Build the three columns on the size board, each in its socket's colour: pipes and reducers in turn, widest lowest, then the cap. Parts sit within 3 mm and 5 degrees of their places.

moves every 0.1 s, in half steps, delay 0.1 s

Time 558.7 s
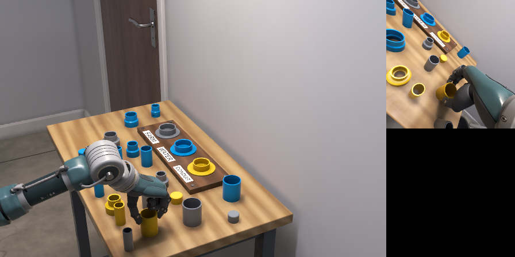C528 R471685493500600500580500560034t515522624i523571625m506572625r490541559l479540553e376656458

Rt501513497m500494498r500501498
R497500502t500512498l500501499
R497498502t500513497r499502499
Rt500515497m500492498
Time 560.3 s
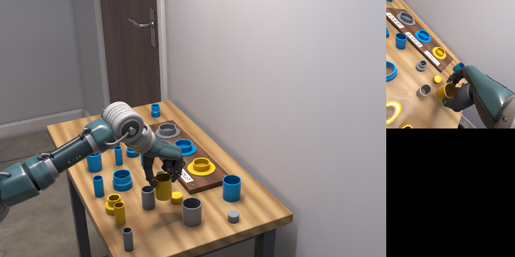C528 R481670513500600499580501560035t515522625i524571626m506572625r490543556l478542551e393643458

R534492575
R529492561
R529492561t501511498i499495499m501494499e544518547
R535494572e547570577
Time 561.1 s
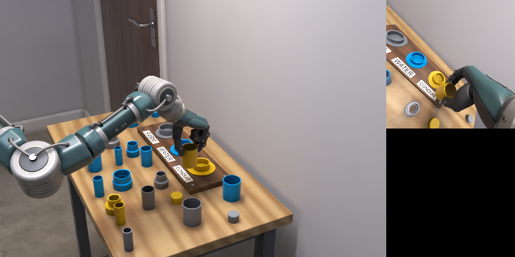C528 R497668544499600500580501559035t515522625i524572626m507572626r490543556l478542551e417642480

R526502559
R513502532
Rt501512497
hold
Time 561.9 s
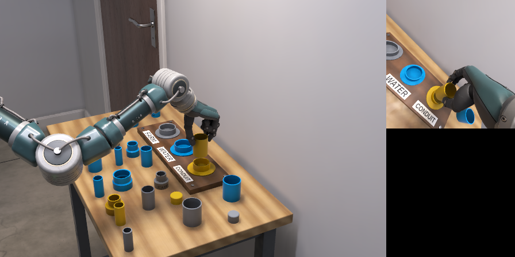C528 R504669557500600500580500560035t515522624i524571626m506572626r490543556l478542551e423645494

R501508493
R501514490t501518496i499492498m500491497
R499516494t501520495i499491498m500490497
R497514499i499490498
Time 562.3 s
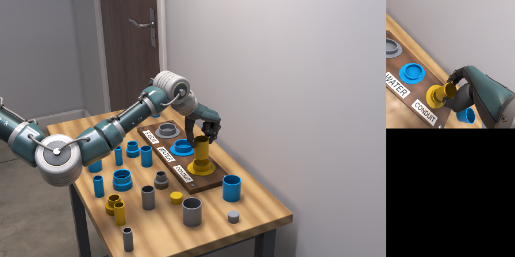C528 R504671556500600500580500560035t515522624i524571625m506572625r490543556l478542551e422645493

R498514501
R498514501
R497512499
R496512500
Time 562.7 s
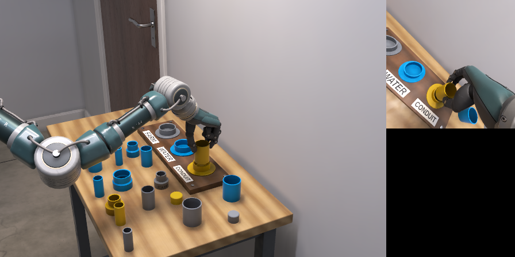C528 R504674555500600500580500560034t515522624i524571625m506572625r490543556l478542551e421647493

R496514500
R497516502
R498516501
R496514500
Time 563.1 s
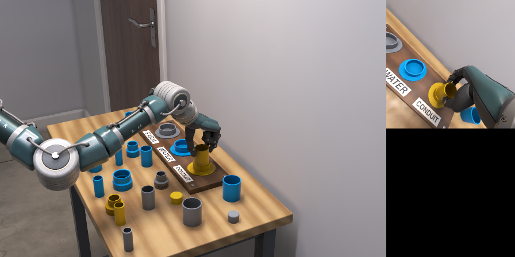C528 R504677555500600500580500560034t515522624i524571625m506572625r490543556l478542551e421648493

hold
R497500499
hold
hold
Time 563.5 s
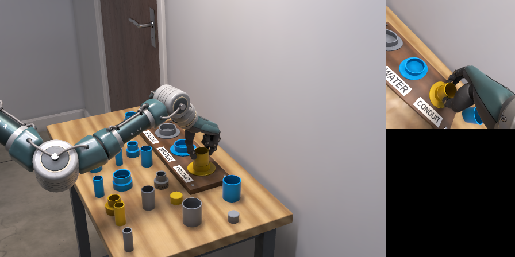C528 R504679555500600500580500560034t515522624i524571625m506572625r490543556l478542551e420649493

Rt501511498i499495499m500495499
R497496502t500501500i500499500m500499500
Rt500499500i500501500m500501500
Rt500499500i500502500m500502500
R497498499t500499500i500502500m500502500
Rt500498500i500503500m500503500
Rt500492500i500507500m500507500r500499502l500499501
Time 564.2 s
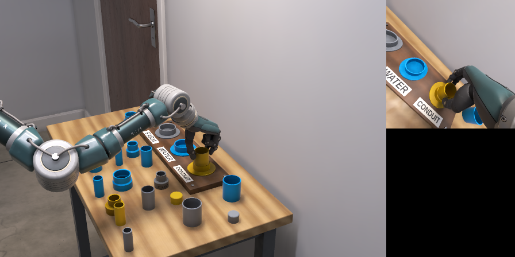C528 R504679556500600500580500560039t515520624i524574625m506574626r490543556l478542551e420648493

Ri500508500m500507500r500498506l501498505
Rt500494500r500499504l500499504
Rr501497504l500499503
Rr501498504l501498503
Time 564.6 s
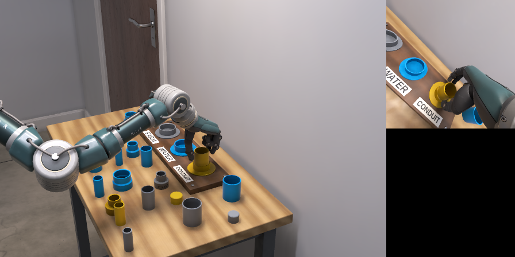C528 R504679555500600500580500560054t515513624i524581625m506581626r490541560l478540555e420648493

R496496500l501499503
Rr500500502
Rr500501501l500500502
Rr499501501
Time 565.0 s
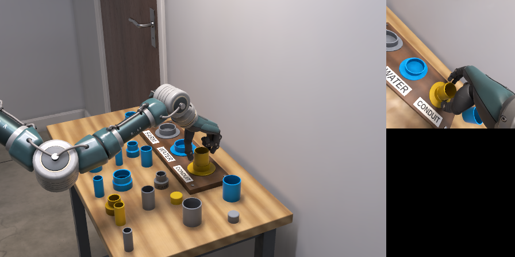C528 R504679555500600500580500560056t515511624i524582625m506582626r491540564l479539559e420648493

Rr500501501l500500501
R497484499r500500501
R497460499r500500501
R483438489
R455434472
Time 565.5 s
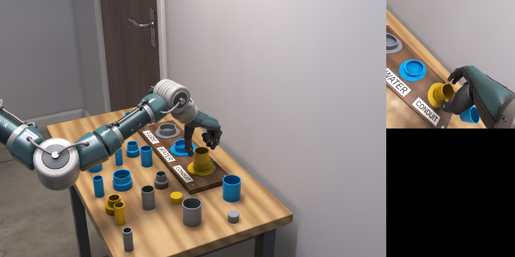C528 R504674555500600500580500560056t515511624i524582625m506582626r490540566l478539559e421647492

R432446451
R416468439
R417486441e448446398
R427496451499500503500e453432412
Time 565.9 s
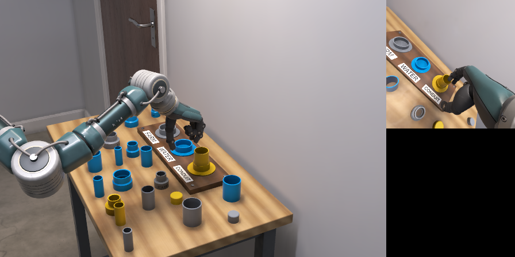C528 R490665545501600500580499560056t515511624i524582625m506582626r490540566l478539559e415641478

R439498460e456450433
R442500466e452500455
R437502460e442548470
R429506450e430572477
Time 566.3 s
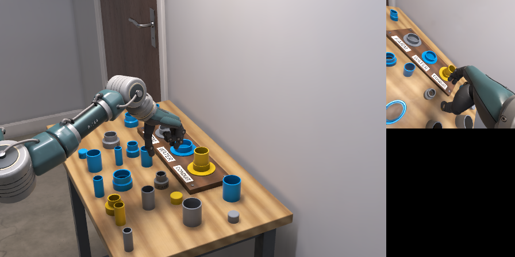C528 R478664537500600500580500560056t515511624i524582625m506582626r490540566l478539559e406633463

R422510442
R416518439
R413528438
R414536440498502501500
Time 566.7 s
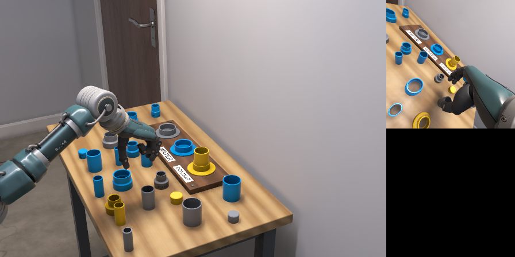C528 R462667526500600500580500560056t515511624i524582625m506582626r490540566l478539559e389648459

R426536449
R445534462
R468524479
R486512492
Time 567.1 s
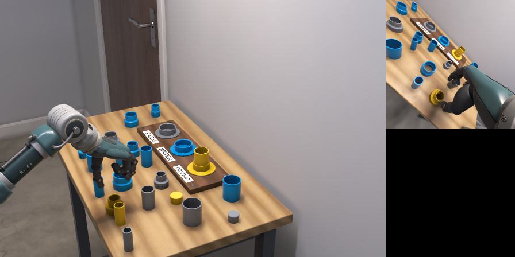C528 R448674516500600500580500559056t515511624i524582625m506582626r490540566l478539559e369659458

hold
R499500503500500500500
Rt500501500i499499500m501499500
R499516503t500507500i499494500m501494500
R499542503t500512500i500488500m500488500
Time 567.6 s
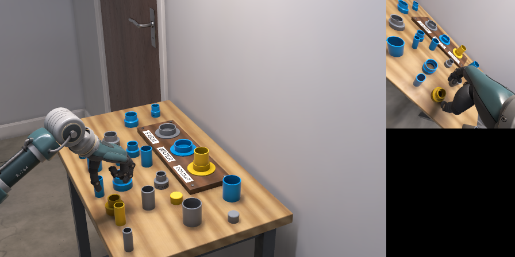C528 R447675515500600500580500560055t515511624i524582625m506582626r490540566l478539559e366660458

R501558502t500512500i500488500m500487500
R501558502t500510500i500489500m500492500
R501542502t500502500i500495500m500494500
Rt500502500i500496500
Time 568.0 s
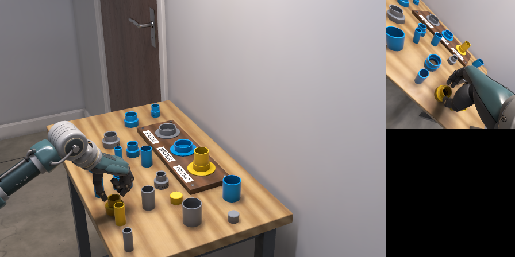C528 R448685515500600500580500560029t515524624i524569625m506568626r490540566l478539559e363663460

Rt500506498i500498499m500495498
R498500501t501518495i499492497m500492496r500500497l501501498
Rt502527491i498489496m499488494
Rt502524493r500500497l501501497
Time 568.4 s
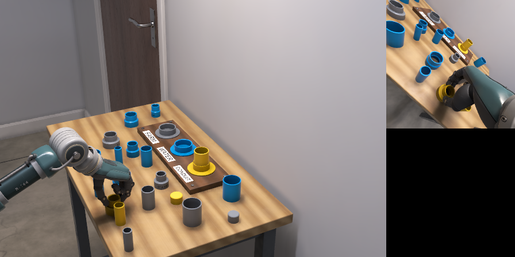C528 R448688515500600500580500560026t515525624i524565625m507567625r490540565l479539559e362664460

Ri498489497r500500497
Ri499489497m500488496r500500497l500500498
Rr500500497l500500498
Rt501521493i499490497m500489496r500500497l500500498
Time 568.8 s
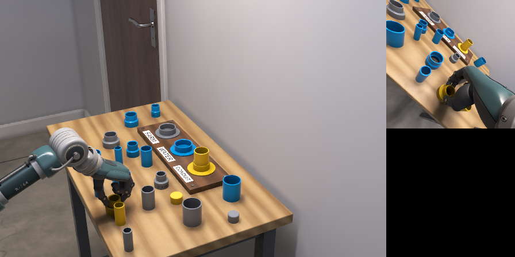C528 R448688515500600500580500560025t515526624i523565625m506566625r490540561l479540556e361664460

Rt501520494i499491498l500501498
Rt501518495i499492498m500490497r500501498l500501498
R499498503t501517495r500501498l500501498
Rt501516496i499493498m500491497l500501498
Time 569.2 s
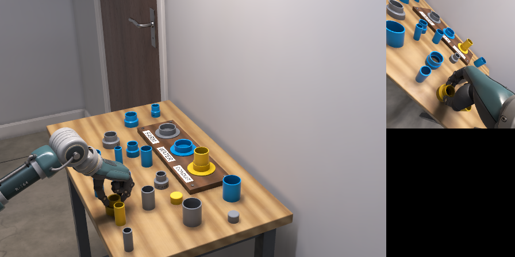C528 R448688515500600500580500560025t515526624i524565625m506567625r490541558l478541553e361664460

R501500502t501515496r499501499
R501500502t501514496
Ri499494498m499492497r500501499
Rr500502499
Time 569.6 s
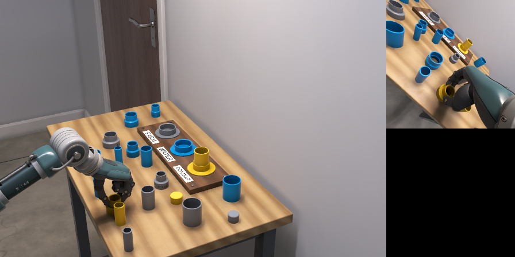C528 R448688515500600500580500560025t515526624i524565625m506567625r490541557l478542551e362664460

R498492501
R498468501t501516496i499493498m500491497
R503440505t501517495
R520420519t501518495i499492498m500490496
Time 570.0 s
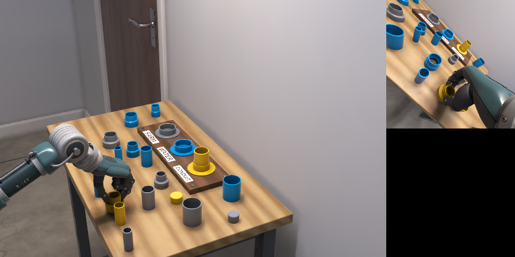C528 R448684515500600500580500560025t515526624i524565625m506566625r490543556l478542551e363663460

R541416532
R563428548
R578446558
R583460564500498500500e609418506
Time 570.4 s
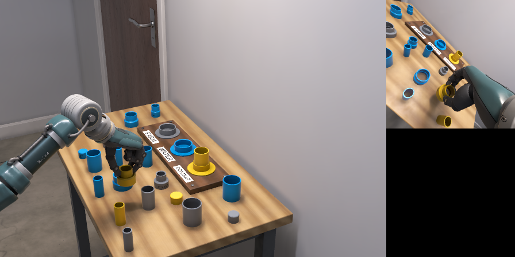C528 R458668523500600500580500560025t515526624i524565625m506566625r490543556l478542551e379656459

R581468563
R568476552
R553482542t501517496i498493498m500491497
R542486539
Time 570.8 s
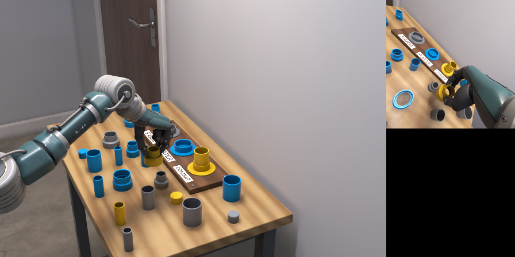C528 R474662534500600499580501560025t515526624i524565625m506566625r490543556l478542551e400638461

R543488536
R546492534e539504538
R547494536t500515496e539552558
R545494539i500494499e539564570
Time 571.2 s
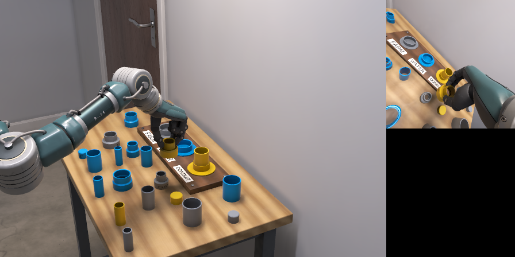C528 R484660540500600500580500560025t515526624i523565625m506567626r490543556l478542551e409629465

R551496543t500514496m500491497
R566502553i499495499
R573508558t500513497m500492497
R562512550i499496499
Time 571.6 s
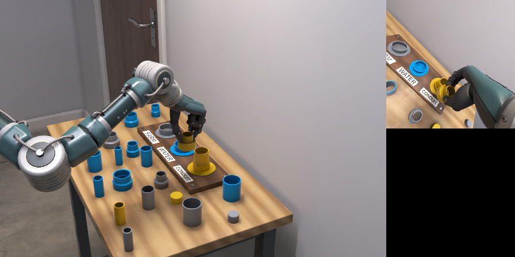C528 R496661550499600500580501560025t515526624i523564625m507567626r490543556l478542551e418640482

R542512534t501512497
R519506514
Rm499493497
hold
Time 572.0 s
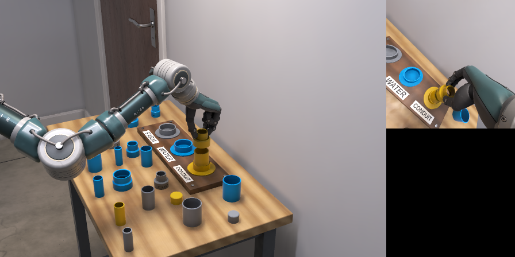C528 R504663556499600500580501560025t515525624i523564625m507567625r490543556l478542551e424642494

hold
hold
Rt500514496m500492497
R496498500
hold
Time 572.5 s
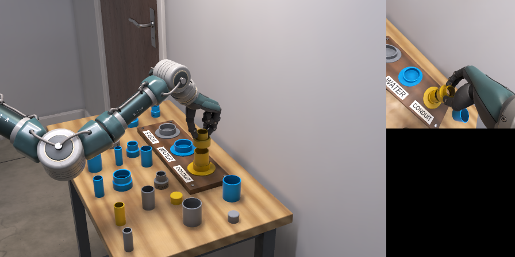C528 R504663556500600500580500560025t515526624i523564625m506567625r490543556l478542551e424642494

R496496500
hold
Ri499495498
R497500499t500514496
R497510502t501515496m500491497
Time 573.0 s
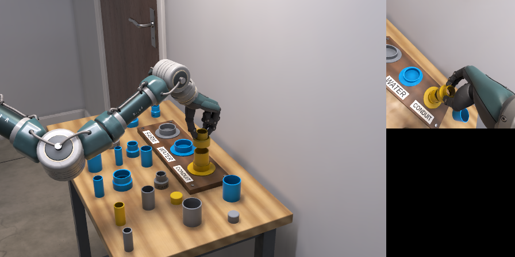C528 R504663556500600500580500560025t515526624i523564625m506567625r490543556l478542551e424642494

R495520503t501517496i500494499
R496522505t501518495i500493498m500490496
R497518502i499493498
R497514502t501516495i499494498
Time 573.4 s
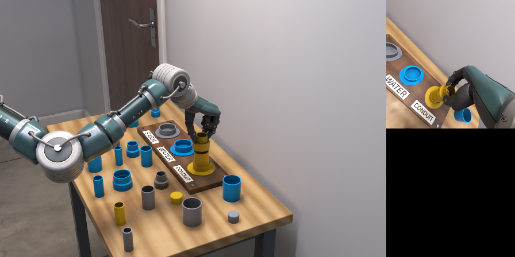C528 R504666556500600500580500560024t515526624i524564625m506567625r490543556l478542551e423643494

R496512500
R496512500
R497514499
R497516499
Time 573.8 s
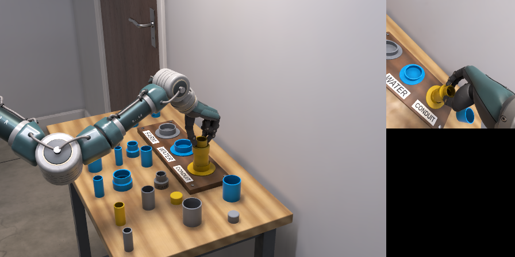C528 R504669556500600500580500560024t515526624i524564625m507567625r490543556l478542551e422645493

R496518500
R496512500
Rt501518495
hold
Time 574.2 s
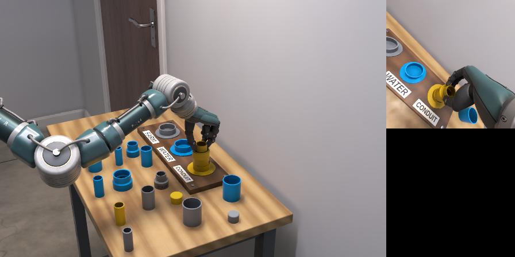C528 R504673556500600500580500560024t515526624i524564625m507566625r490543556l478542551e422646493

hold
Rt501511498i499496499m500494498
R498496501t500502500i500499500m500499500
Rt500499500i500501500m500501500
Rt500499500i500502500m500502500
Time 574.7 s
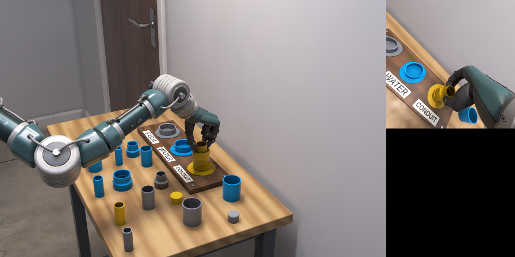C528 R504673556500600500580500560026t515524624i524564625m507567625r490543556l478542551e422646493

R496498500t500499500i500502500m500502500
Rt500498500i500503500m500502500
Rt500493500i500509500m500507500r500498502l500499502
Rt500493500i500510500m500508500r500499504l500499503
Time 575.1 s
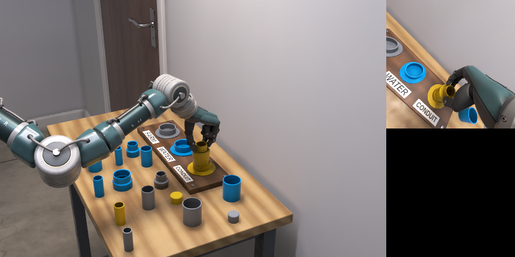C528 R504673556500600500580500560031t515523624i524568625m507570625r490543556l478542551e422646493

Rr500497504l501497504
R497484499r500499505l501499505
R495458498t500498500i500502500m500502500r500500504
R478446480r500500504l500500503
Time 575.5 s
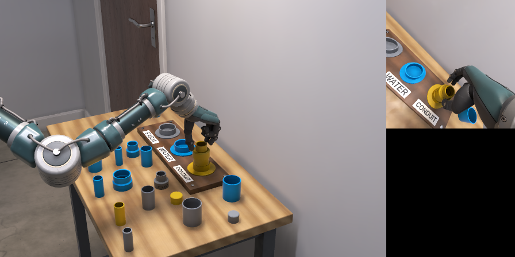C528 R504671556500600500580500560046t515516624i524577625m507577625r490540562l479539556e422646493

R452458451r500500502
R432482426r500500502l500500502
R425502418r500500502
R430512427e439436390
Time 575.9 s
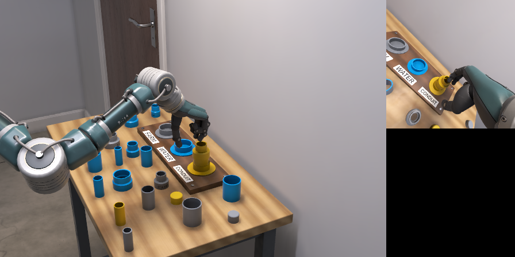C528 R494664545501600500580500560048t515515624i524578625m507579625r490541565l478539559e417641481

R441514443e447434413
R452512455e456468445
R458512461e455520468
R452514451e442562477
